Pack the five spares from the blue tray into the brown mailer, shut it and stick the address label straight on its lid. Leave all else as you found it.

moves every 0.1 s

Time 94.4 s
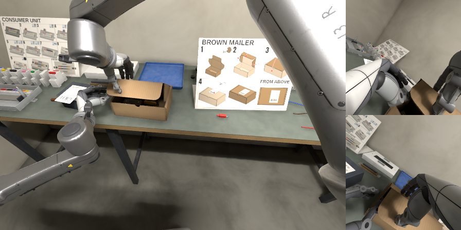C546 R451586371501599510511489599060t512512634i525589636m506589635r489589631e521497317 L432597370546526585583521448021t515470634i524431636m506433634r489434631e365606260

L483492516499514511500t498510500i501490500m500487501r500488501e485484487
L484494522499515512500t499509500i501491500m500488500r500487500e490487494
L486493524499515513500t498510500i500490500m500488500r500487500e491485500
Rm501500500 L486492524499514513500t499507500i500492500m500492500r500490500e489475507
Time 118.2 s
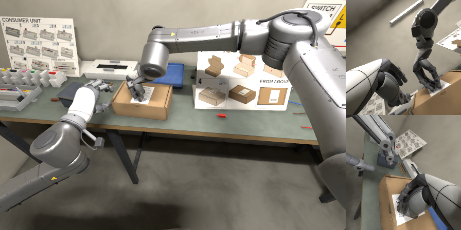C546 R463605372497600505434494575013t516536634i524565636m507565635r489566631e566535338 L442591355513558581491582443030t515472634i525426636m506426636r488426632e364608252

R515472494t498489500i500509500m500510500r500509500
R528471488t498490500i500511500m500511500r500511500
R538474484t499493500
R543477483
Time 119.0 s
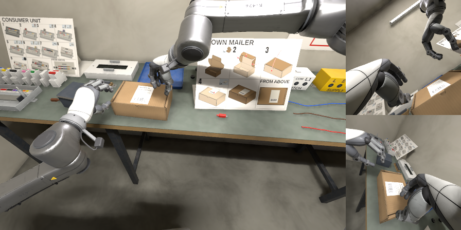C546 R490586362496600506434493575039t514523634i525578635m507578635r489579631e594523328 L442591355513558581491582443030t515472634i525426636m506426636r488426632e364608252

R517492493
hold
hold
R500500499
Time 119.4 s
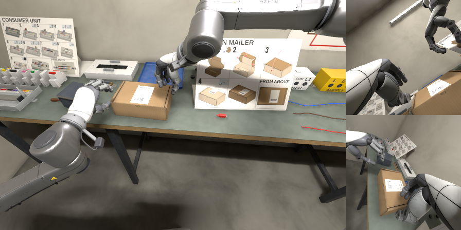C546 R494584361496600505434493575039t514523634i525578635m507578635r489579631e599522326 L442591355513558581491582443030t515472634i525426636m506426636r488426632e364608252

hold
hold
hold
hold
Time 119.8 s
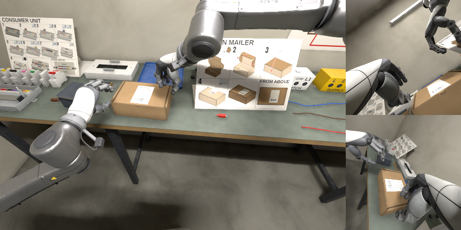C546 R494584360496600505434494575039t514523634i525578635m507578635r489579631e598522326 L442591355513558581491582443030t515472634i525426636m506426636r488426632e364608252

hold
hold
hold
hold
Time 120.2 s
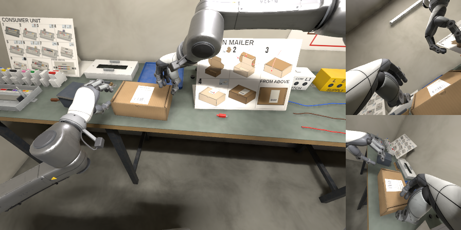C546 R494584360496600505434494575039t514523634i525578635m507578635r489579631e599522326 L442591355513558581491582443030t515472634i525426636m506426636r488426632e364608252

done
